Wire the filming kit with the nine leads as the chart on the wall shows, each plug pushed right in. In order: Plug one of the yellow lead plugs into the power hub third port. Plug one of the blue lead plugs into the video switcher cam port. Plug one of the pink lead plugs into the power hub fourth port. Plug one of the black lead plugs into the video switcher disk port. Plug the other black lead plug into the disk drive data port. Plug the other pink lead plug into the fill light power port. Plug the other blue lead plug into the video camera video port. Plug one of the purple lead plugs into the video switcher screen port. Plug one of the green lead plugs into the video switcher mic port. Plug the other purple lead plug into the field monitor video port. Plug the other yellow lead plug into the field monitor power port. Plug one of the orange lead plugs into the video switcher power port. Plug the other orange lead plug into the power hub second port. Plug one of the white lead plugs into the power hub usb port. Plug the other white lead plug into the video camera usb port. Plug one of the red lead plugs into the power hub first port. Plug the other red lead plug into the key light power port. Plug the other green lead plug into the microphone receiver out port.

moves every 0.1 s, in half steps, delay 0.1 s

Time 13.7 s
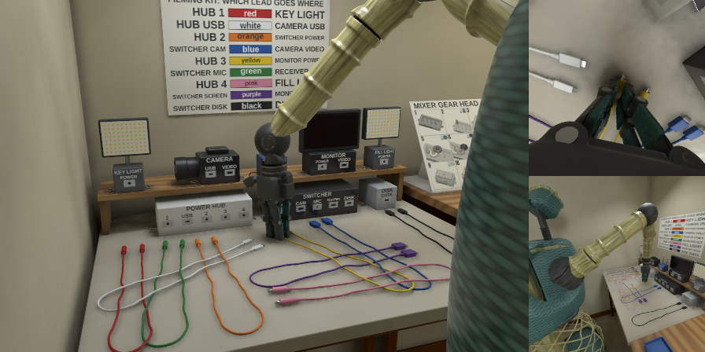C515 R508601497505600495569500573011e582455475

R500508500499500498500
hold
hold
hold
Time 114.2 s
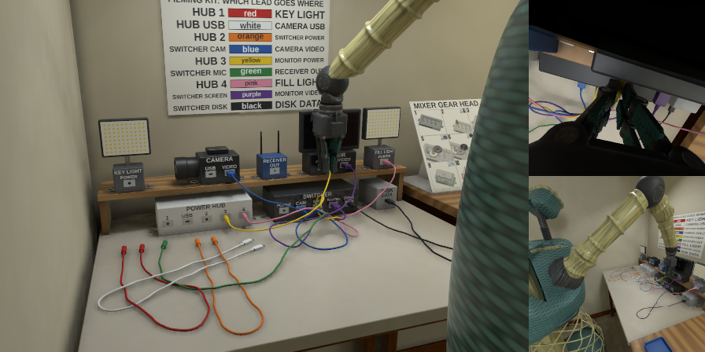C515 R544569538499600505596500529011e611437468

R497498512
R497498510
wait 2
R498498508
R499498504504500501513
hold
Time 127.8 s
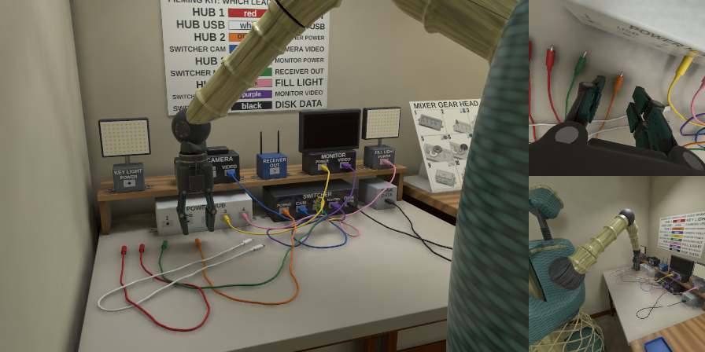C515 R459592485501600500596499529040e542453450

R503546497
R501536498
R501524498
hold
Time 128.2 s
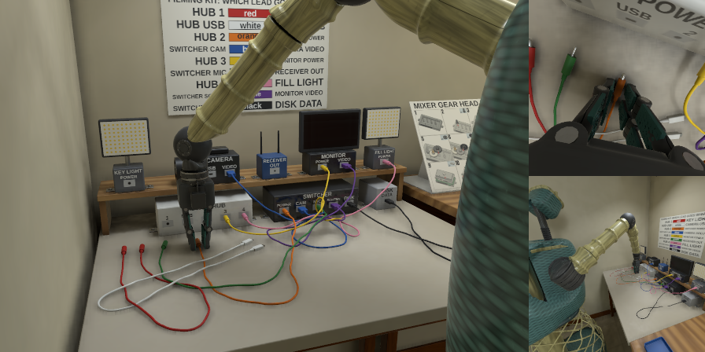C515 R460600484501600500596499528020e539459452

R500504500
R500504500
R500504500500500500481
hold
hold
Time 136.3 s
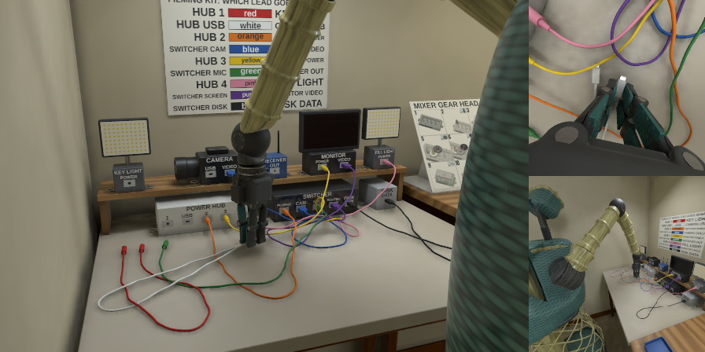C515 R492594478500600500566500425012e543437435

R449476490500446500500
R437492487501432498500
R429496486500424500500
R427496488499422502500e500532537
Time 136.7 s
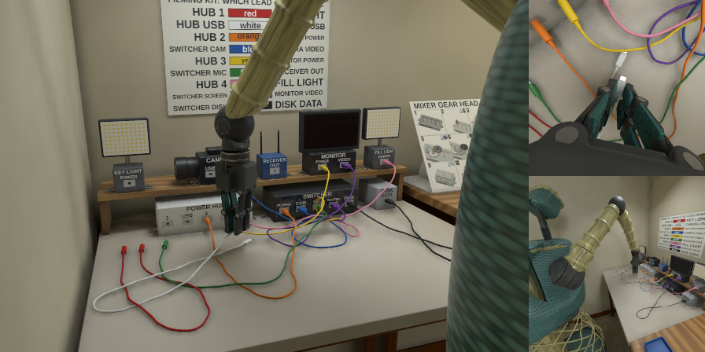C515 R482588476501600500589499455012e545436435

R427498492499426502500e501536542
R433504508500434500500e494544542
R439512524500446500500
R452518538499464502500
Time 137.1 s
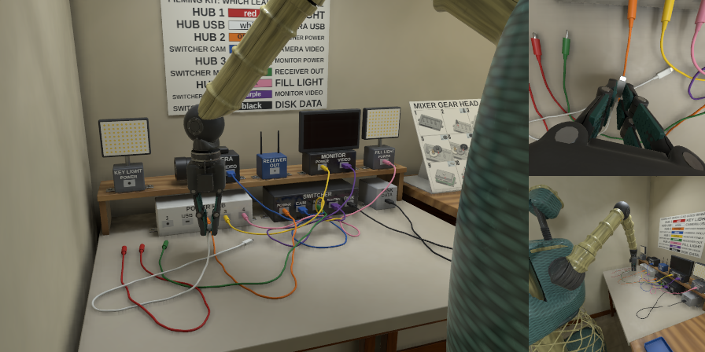C515 R466587475501600500600499510012e544444443

R466520548499480502500
R477518552
R485518548502498501500
R490514537
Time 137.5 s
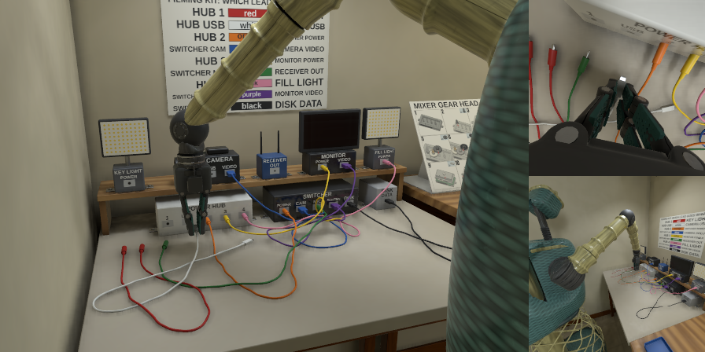C515 R458591484501600499596500528012e542455451

R493508525
R497502512
hold
R498500499
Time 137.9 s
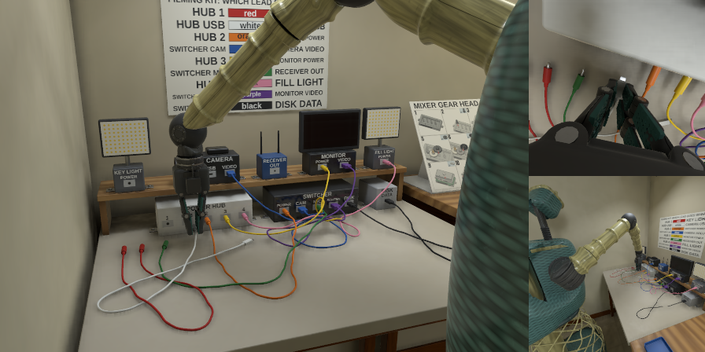C515 R456594492501600500596499529012e541460454

hold
hold
hold
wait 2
R491498510
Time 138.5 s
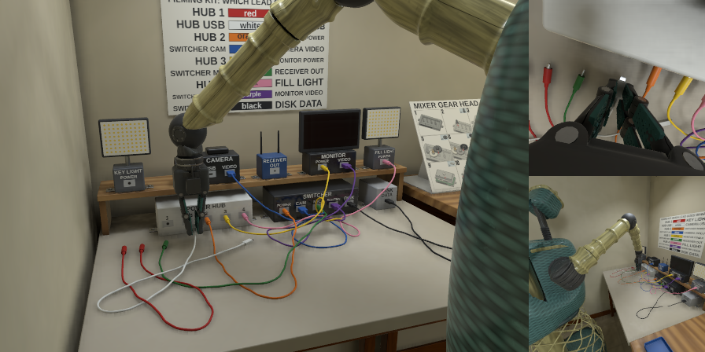C515 R456594492500600500596500528012e540460453

R482498520
R483500522
R488502521
R493498519
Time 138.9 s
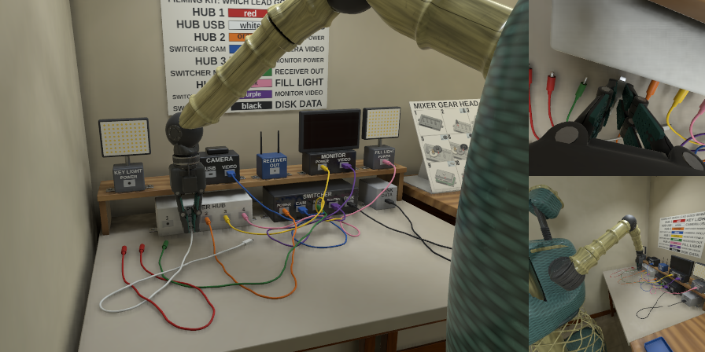C515 R453594495501600500596499528012e539463454

R495498517
R495500517
R495498519e505512512
R495498517e506508510
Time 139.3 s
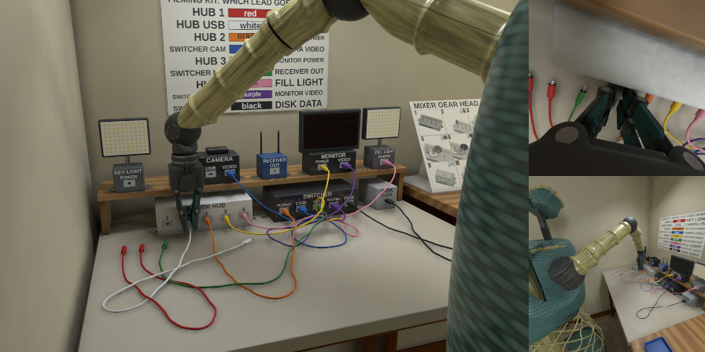C515 R452594498501600499596499528012e539466456

Re501502502
hold
hold
R498498506
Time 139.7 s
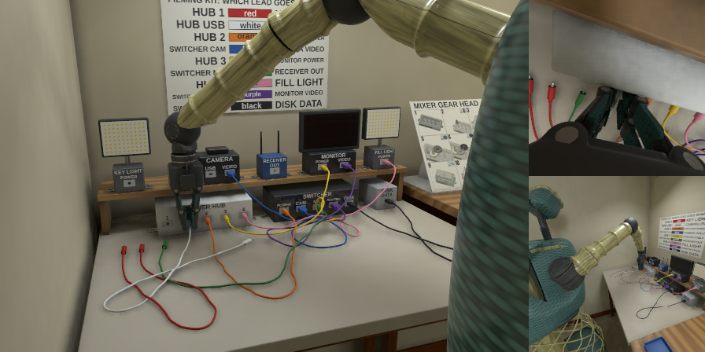C515 R452594499501600499596499529012e540467457

R499500504501500502513
hold
R499498504502500501500
hold
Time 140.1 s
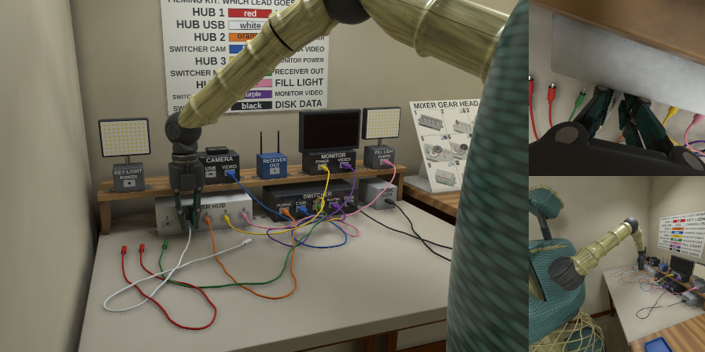C515 R452594500500600499596500529025e540467457

R501496498
R502482494
R506468485500500500505
R519458464
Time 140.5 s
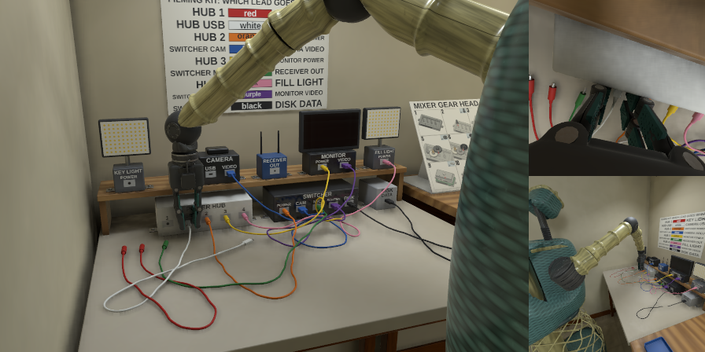C515 R452593499500600500596500529025e540465457

R530456446500502500504
R540462440500508500500
R547474445500518500500
R550490462498534499500
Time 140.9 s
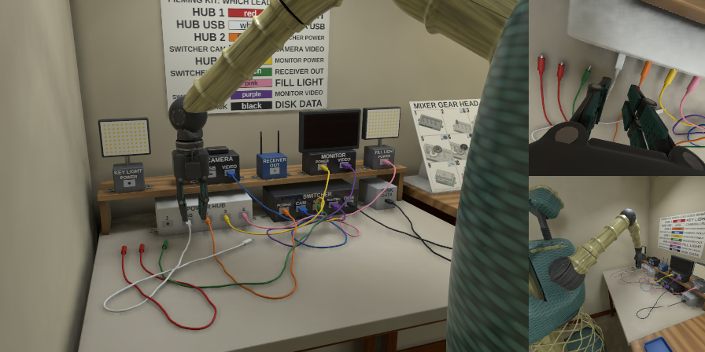C515 R457584489500600500597500526031e544452451

R549502481499550498506
R550512493499562498500e501474475
R551514498500566500504
R552516498500566500500
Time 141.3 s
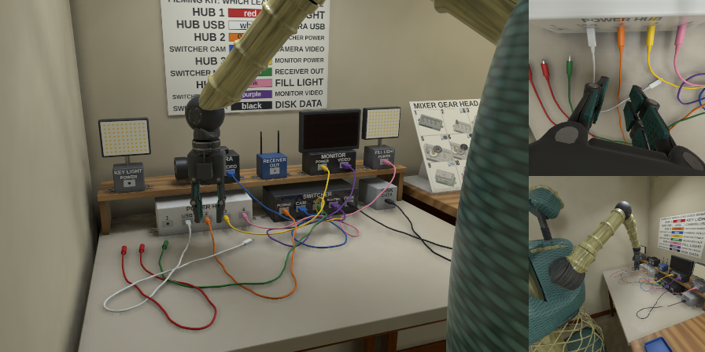C515 R468583484500600500600500491037e546442444

R551514498498564499503
R542512497498556499500
R535510500501548498500
R527506499501534498500
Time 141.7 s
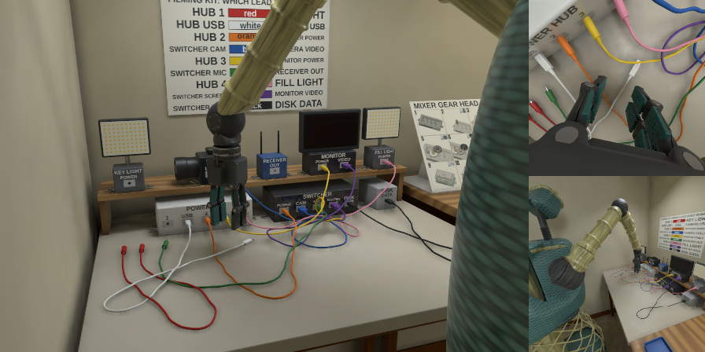C515 R479587483499600500584500446045e545438439

R515504500500520500500
R508504500500510500500
hold
hold
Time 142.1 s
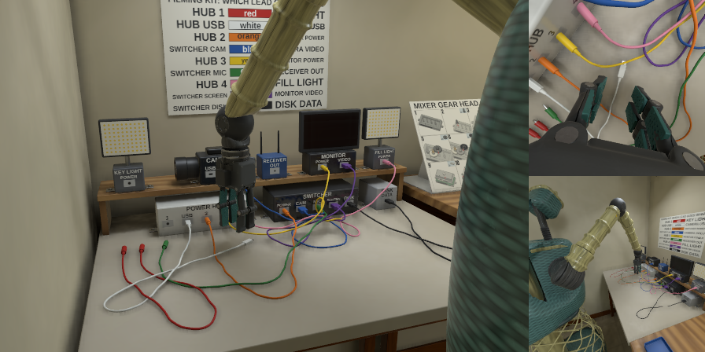C515 R483588483500600500572500431045e544437436

R499498498
hold
hold
R496510493500494500478
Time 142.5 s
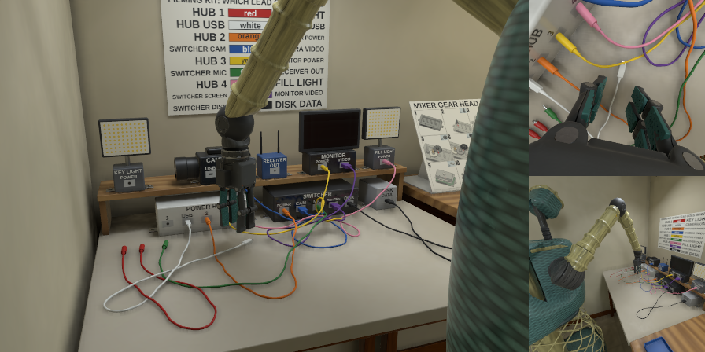C515 R483588483500600500572500431045e544437436

R493524488500490500500
R496542493500492500500e489526516
R500552500e486532521
R503548503e484530518
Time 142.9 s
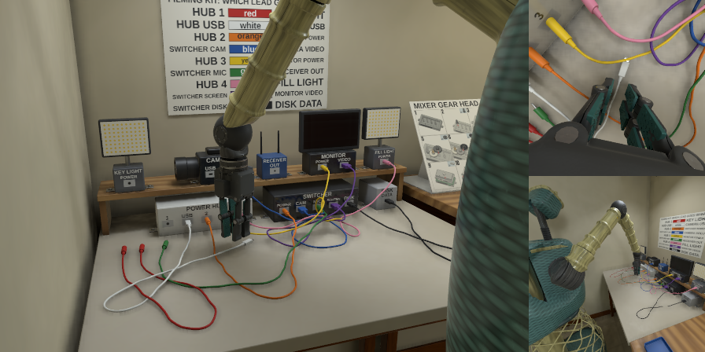C515 R482595481500600500576500435023e542440437

R505534505e490522514
R512518510e501514513
R516506517e511504513
R516502517e511502513
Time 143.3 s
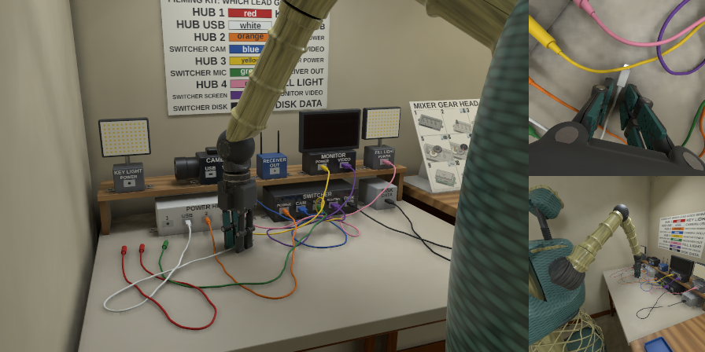C515 R484601483500600500576500435023e540446441

R511504513e507502510
R506504508500500500477
hold
hold
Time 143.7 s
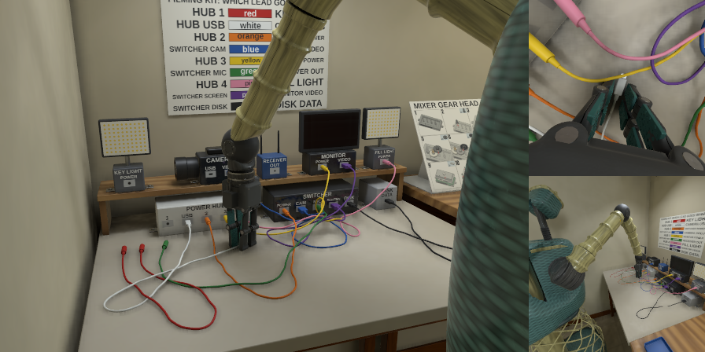C515 R486601486500600500576500435014e542446443

hold
hold
hold
R489498487
R480492476500498500500
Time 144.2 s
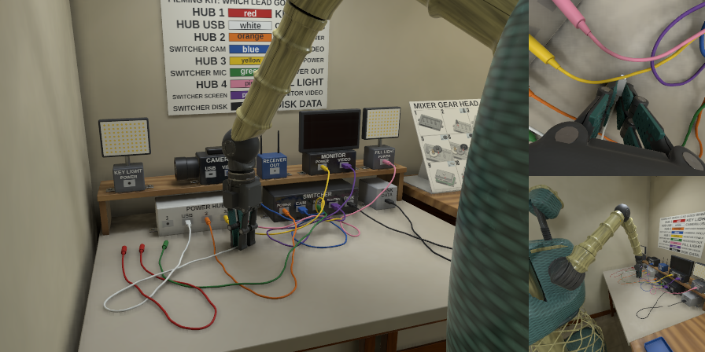C515 R486601486500600500576500435012e542446443

R477482471500496500500
R478468473500490500500
R486450482500474500500
R494432492500458500500
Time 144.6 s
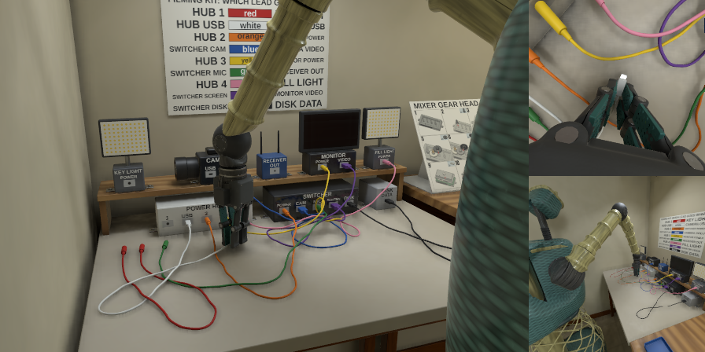C515 R481596480500600500580500440012e540443439

R494420500500450500500e555460511
R491420510498444499500
R487428525498440499500
R480438542500438500500
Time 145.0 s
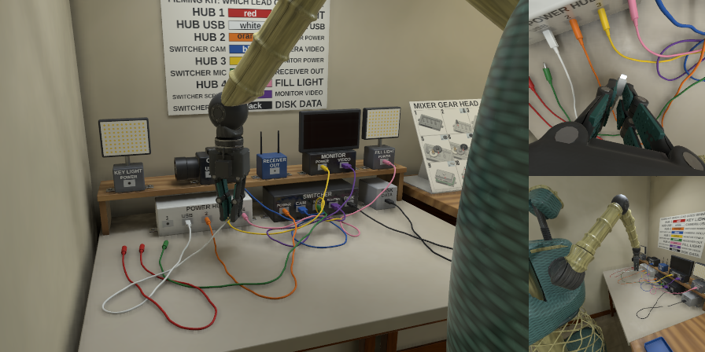C515 R479579481500600500597500476012e551435440

R476450556500440500500
R475460566500444500500
R477472568500458500500
R480482563500474500500e510534540
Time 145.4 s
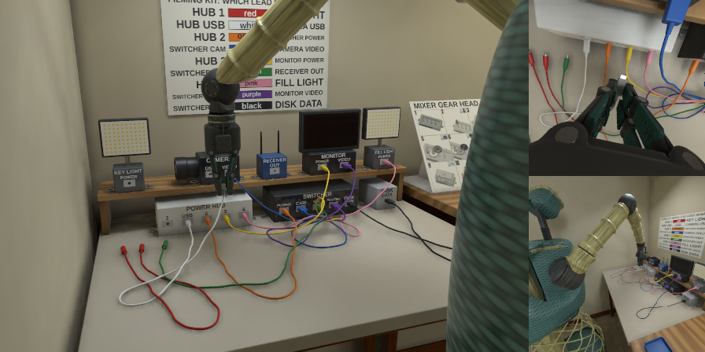C515 R475569492500600500599500516012e560437450

R482490555500488500500e502532532
R485496548502496501500e496528522
R488500536502498501500
R491500524
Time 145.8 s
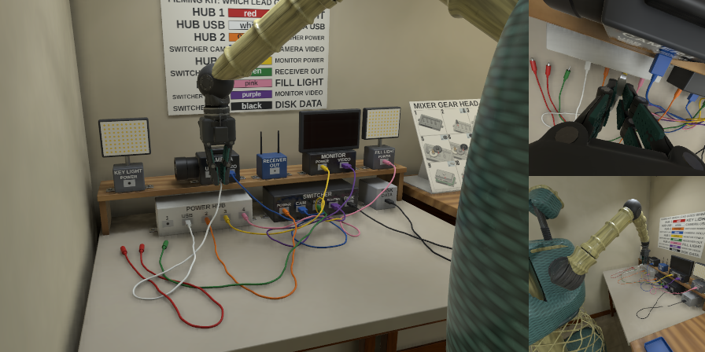C515 R471567505500600499596500528012e561444457

hold
R499500502
hold
hold
hold
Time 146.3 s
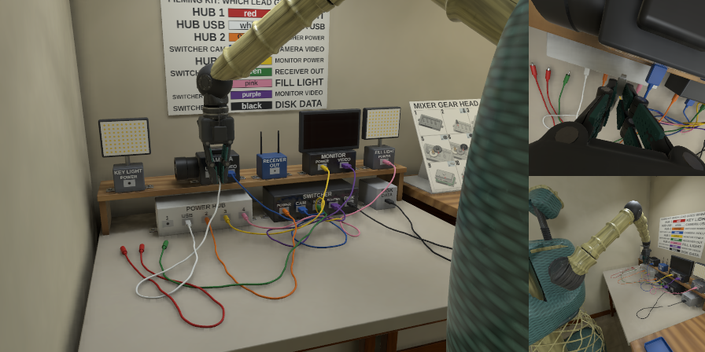C515 R470567508500600500596500529012e560446458

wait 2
R491500510
R482500520
R481500522
R486498521
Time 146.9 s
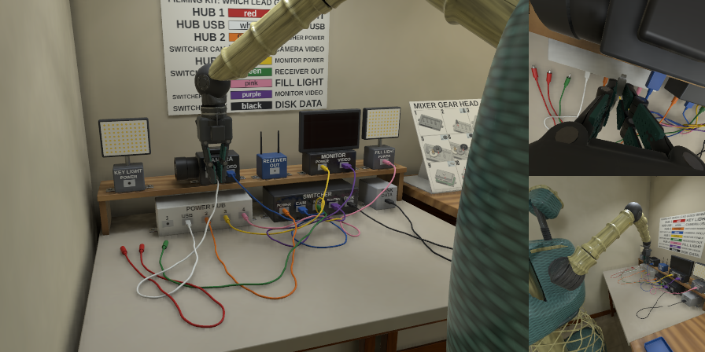C515 R469567510500600500596500529012e559449459

R493498519
R495500517
R493500519
R493500519
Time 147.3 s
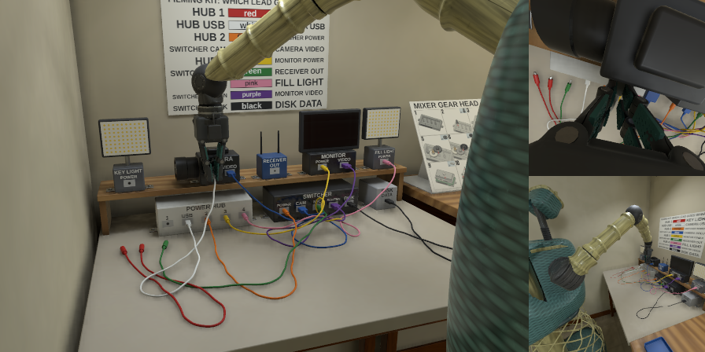C515 R467567514500600499596500529012e557452460

R495500517
hold
hold
R498500508
R499500504504500501513
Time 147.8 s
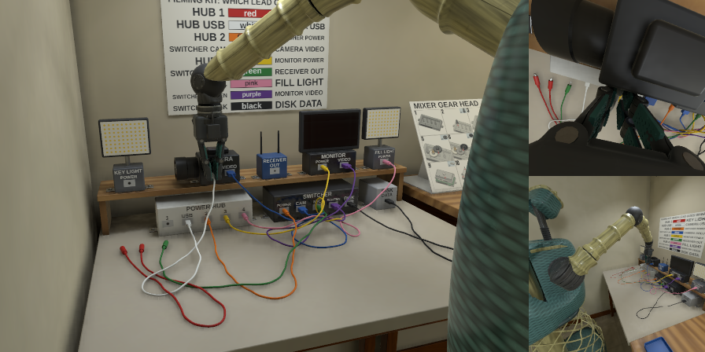C515 R466567516501600499596500529012e556453461

hold
hold
hold
R501496496500500500500
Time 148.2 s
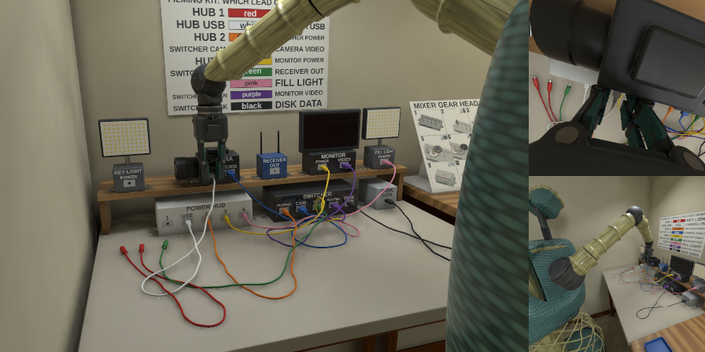C515 R466567516500600500596500529025e556453461

R502484492
R504472487500500500503
R509468467
R515474446500500500506
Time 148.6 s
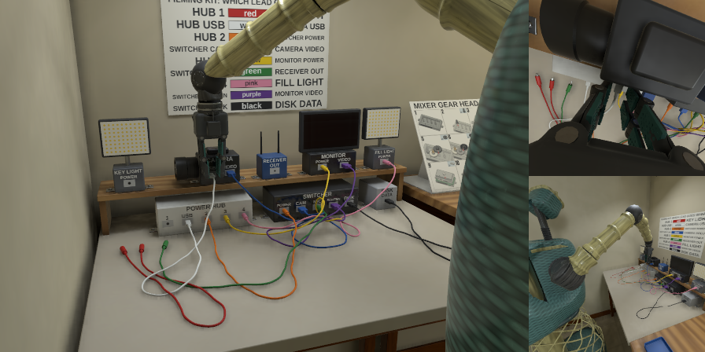C515 R466564515500600500596500529025e557450459

R524482422500496500500e528446475
R531488405500490500519e533442470
R537494396500480500500e534444468
R539500390498466499500e537452473
